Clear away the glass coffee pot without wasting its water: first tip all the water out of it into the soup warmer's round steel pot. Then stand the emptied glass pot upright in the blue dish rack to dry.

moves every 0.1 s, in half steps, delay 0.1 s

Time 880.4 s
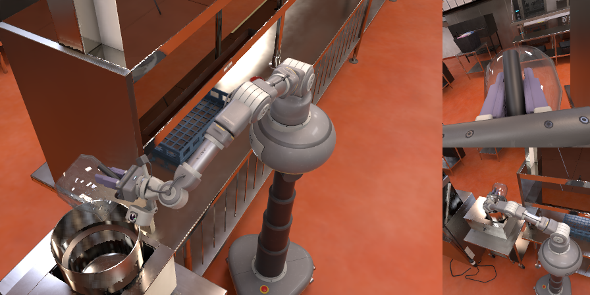C545 R418748470407506536537507593024e525708505

hold
hold
hold
hold
hold
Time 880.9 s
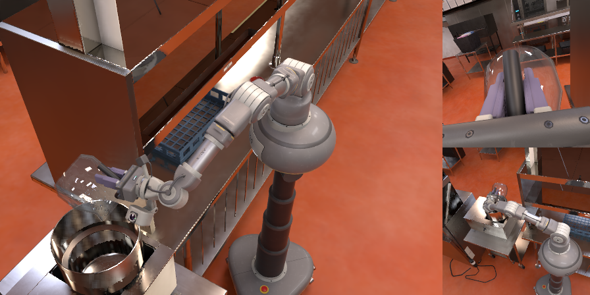C545 R418748470407506536537507593024e525708505

hold
hold
hold
hold
hold
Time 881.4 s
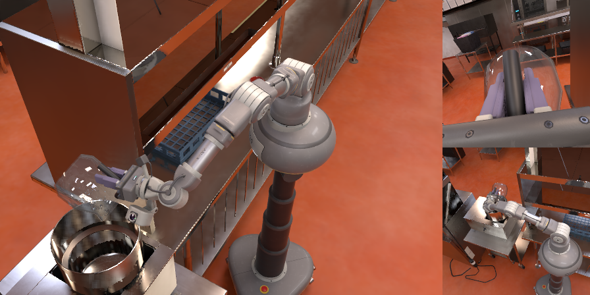C545 R418748470407506536537507593024e525708505

hold
hold
hold
hold
hold
